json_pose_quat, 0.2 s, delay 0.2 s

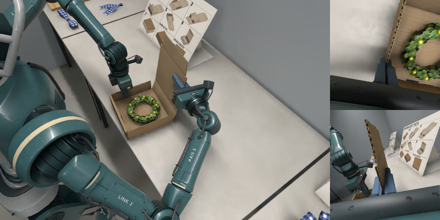R 484 -197 1042, 34 94 0, 93 -33 -16, 2. L 383 -12 894, 2 -1 -100, -33 -94 0, 2. Base. Camera 44 -563 1616, 43 41 -80, 70 -72 1
{"right": {"position": [0.484, -0.197, 1.042], "rotation": [0.453, -0.609, -0.357, -0.544], "gripper": 0.002}, "left": {"position": [0.383, -0.012, 0.894], "rotation": [0.001, 0.985, -0.170, 0.012], "gripper": 0.002}, "base": [0.000, 0.000, 0.000]}

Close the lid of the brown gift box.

{"right": {"position": [0.459, -0.187, 1.034], "rotation": [0.417, -0.584, -0.400, -0.570], "gripper": 0.000}, "left": {"position": [0.384, -0.014, 0.887], "rotation": [0.004, 0.986, -0.169, 0.006], "gripper": 0.000}}
